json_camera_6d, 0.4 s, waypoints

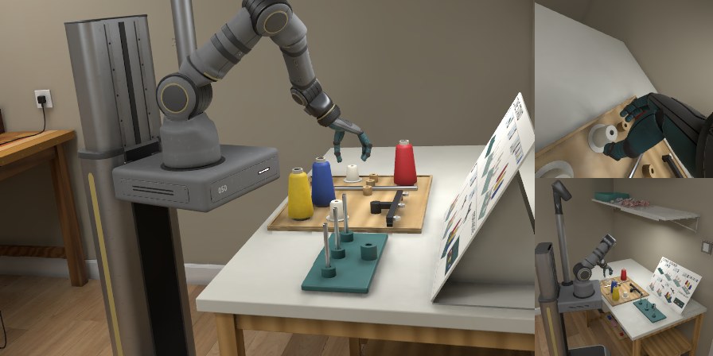R 221 -55 1699, 9 96 26, 100 -10 0, 50, tips 13 8 105, 18 70 105, 3 71 105. Base. Camera 1246, -9 -96 -26
{"arm": {"position": [0.221, -0.055, 1.699], "rotation": [-0.027, -0.259, 0.965, 0.995, -0.096, 0.002], "gripper": 0.050, "thumb": [0.013, 0.008, 0.105], "index": [0.018, 0.070, 0.105], "middle": [0.003, 0.071, 0.105]}, "base": [0.000, 0.000, 0.000]}

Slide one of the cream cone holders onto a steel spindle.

{"arm": {"position": [0.223, -0.032, 1.705], "rotation": [-0.027, -0.259, 0.965, 0.995, -0.096, 0.002], "gripper": 0.038, "thumb": [0.013, 0.014, 0.105], "index": [0.018, 0.063, 0.105], "middle": [0.003, 0.063, 0.106]}, "base": [-0.001, 0.000, -0.001]}
